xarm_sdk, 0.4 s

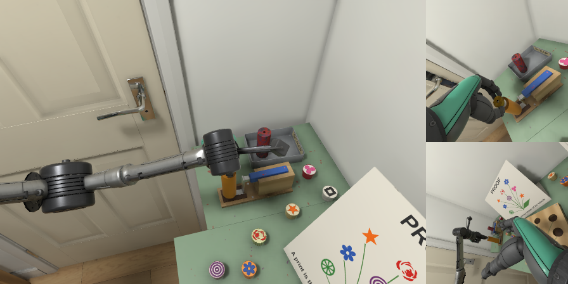R 440 -46 241, -13 99 10, 95 15 -26, 96, tips 15 -12 123, 21 106 124, 4 106 125, -13 107 122, -28 104 102. L 545 364 150, 0 1 -100, -14 -99 -1, 22, tips 15 -29 124, 23 -66 125, 7 -66 125, -10 -40 64, -21 -39 59. Base. Camera 473 -11 691, 7 65 -76, 98 -19 -7
right.set_servo_cartesian([440.3, -45.9, 241.2, -69.7, -73.8, -12.3])
right.set_gripper_position(850)
right.move_thumb(14.9, -12.0, 123.1)
right.move_index(21.1, 105.6, 124.2)
right.move_middle(3.9, 106.3, 125.3)
right.move_ring(-12.6, 106.7, 121.6)
right.move_little(-28.1, 104.4, 102.2)
left.set_servo_cartesian([545.2, 364.0, 149.6, -179.4, 0.0, -8.2])
left.set_gripper_position(193)
left.move_thumb(15.4, -29.2, 124.1)
left.move_index(23.4, -66.0, 125.1)
left.move_middle(6.5, -66.2, 124.9)
left.move_ring(-9.9, -40.2, 64.3)
left.move_little(-21.2, -38.9, 58.5)
base.move(0.0, 0.0, 0.0)

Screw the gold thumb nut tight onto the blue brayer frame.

right.set_servo_cartesian([440.0, -45.8, 241.4, -69.7, -73.8, -12.3])
left.set_servo_cartesian([544.4, 364.7, 149.1, -179.6, 0.6, -51.1])
left.set_gripper_position(52)
left.move_thumb(16.2, -40.2, 120.9)
left.move_index(23.3, -59.9, 124.0)
left.move_middle(6.3, -60.1, 122.8)
left.move_ring(-9.9, -40.1, 60.5)
left.move_little(-20.1, -38.9, 55.0)
base.move(-0.1, -0.2, 0.0)
